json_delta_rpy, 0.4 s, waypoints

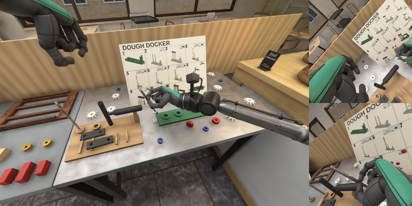R 521 97 114, -25 89 -39, 96 28 1, 0, tips 18 36 106, 21 53 107, 7 45 62, -10 43 56, -22 41 51. L 448 237 306, 0 -1 -100, -100 -4 0, 16, tips 17 -25 107, 17 -69 108, 6 -43 74, -10 -40 66, -21 -39 60. Base. Head 8 28. Camera 211 13 412, 71 12 -69, 13 -99 -4

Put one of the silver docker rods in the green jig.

{"right": {"position": {"x": -14.9, "y": -0.4, "z": 11.6}, "rotation": {"roll": 15.6, "pitch": 5.0, "yaw": -0.2}, "thumb": {"thumb_x": 1.0, "thumb_y": 5.1, "thumb_z": -2.0}, "index": {"index_x": -0.1, "index_y": -5.7, "index_z": -4.2}, "middle": {"middle_x": 0.0, "middle_y": 0.0, "middle_z": -0.1}, "ring": {"ring_x": -0.1, "ring_y": 0.3, "ring_z": -0.3}, "little": {"little_x": 0.8, "little_y": -1.0, "little_z": 1.0}}, "left": {"position": {"x": 0.4, "y": -0.1, "z": -0.4}, "rotation": {"roll": 0.3, "pitch": 0.2, "yaw": 0.2}, "grip": 0.17, "thumb": {"thumb_x": 0.2, "thumb_y": 0.8, "thumb_z": 0.2}, "index": {"index_x": 0.0, "index_y": -0.1, "index_z": 0.1}, "middle": {"middle_x": -0.4, "middle_y": -0.5, "middle_z": -0.6}, "ring": {"ring_x": -0.1, "ring_y": -0.1, "ring_z": -0.2}, "little": {"little_x": -0.6, "little_y": -0.9, "little_z": -0.9}}}
